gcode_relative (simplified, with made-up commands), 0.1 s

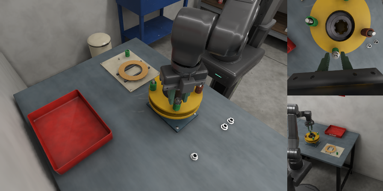R 550 109 166, -1 0 -100, -87 50 1, 31. Base. Camera 843 299 581, -41 -49 -77, -76 65 -1

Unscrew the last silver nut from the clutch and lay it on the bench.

G91 G1 X0.0 Y0.0 Z0.0 A0.0 B0.0 C0.0 S8.1
